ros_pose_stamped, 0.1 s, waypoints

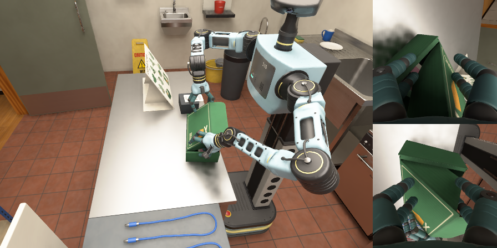R 341 -65 192, -12 18 -98, -99 -12 10, 63, tips 19 -40 131, 19 40 131, -19 38 131, -19 -39 131. L 388 123 113, 50 -51 -70, 58 -41 71, 59, tips 18 38 131, 19 -38 132, -19 -37 131, -19 38 131. Base. Camera 541 775 834, -11 -74 -66, -99 13 2
right_pose: {position: {x: 0.3414, y: -0.0649, z: 0.1920}, orientation: {x: -0.739, y: 0.664, z: 0.105, w: 0.027}}
right_gripper: {position: 0.0632}
right_thumb: {thumb_x: 0.0187, thumb_y: -0.0397, thumb_z: 0.1308}
right_index: {index_x: 0.0186, index_y: 0.0397, index_z: 0.1309}
right_middle: {middle_x: -0.0186, middle_y: 0.0384, middle_z: 0.1313}
right_ring: {ring_x: -0.0186, ring_y: -0.0392, ring_z: 0.1308}
left_pose: {position: {x: 0.3877, y: 0.1229, z: 0.1134}, orientation: {x: 0.830, y: 0.403, z: 0.125, w: 0.366}}
left_gripper: {position: 0.0592}
left_thumb: {thumb_x: 0.0184, thumb_y: 0.0377, thumb_z: 0.1311}
left_index: {index_x: 0.0186, index_y: -0.0378, index_z: 0.1316}
left_middle: {middle_x: -0.0186, middle_y: -0.0372, middle_z: 0.1313}
left_ring: {ring_x: -0.0186, ring_y: 0.0379, ring_z: 0.1312}
base: {forward: 0.0000, left: 0.0000, turn_left: 0.000}

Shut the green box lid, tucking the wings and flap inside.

right_pose: {position: {x: 0.3405, y: -0.0769, z: 0.1777}, orientation: {x: -0.736, y: 0.667, z: 0.111, w: 0.036}}
right_gripper: {position: 0.0637}
right_thumb: {thumb_x: 0.0187, thumb_y: -0.0399, thumb_z: 0.1308}
right_index: {index_x: 0.0186, index_y: 0.0401, index_z: 0.1309}
right_middle: {middle_x: -0.0186, middle_y: 0.0383, middle_z: 0.1313}
right_ring: {ring_x: -0.0186, ring_y: -0.0396, ring_z: 0.1308}
left_pose: {position: {x: 0.3877, y: 0.1143, z: 0.1116}, orientation: {x: 0.843, y: 0.397, z: 0.151, w: 0.330}}
left_gripper: {position: 0.0589}
left_thumb: {thumb_x: 0.0184, thumb_y: 0.0379, thumb_z: 0.1311}
left_index: {index_x: 0.0186, index_y: -0.0374, index_z: 0.1311}
left_middle: {middle_x: -0.0186, middle_y: -0.0360, middle_z: 0.1315}
left_ring: {ring_x: -0.0186, ring_y: 0.0369, ring_z: 0.1302}
base: {forward: -0.0001, left: 0.0005, turn_left: -0.001}
